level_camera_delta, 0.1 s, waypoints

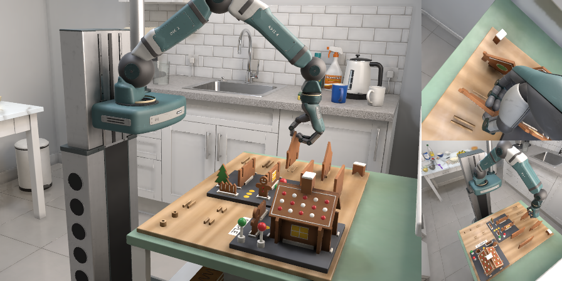R 296 376 1337, -49 80 34, 66 60 -46, 2, tips 9 19 116, 20 35 105, 5 37 104. Base. Camera 489, 1 28 96, 100 -2 0

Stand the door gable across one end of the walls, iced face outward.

R474445467500468501498t500503499i500499499m500500500 B500500500
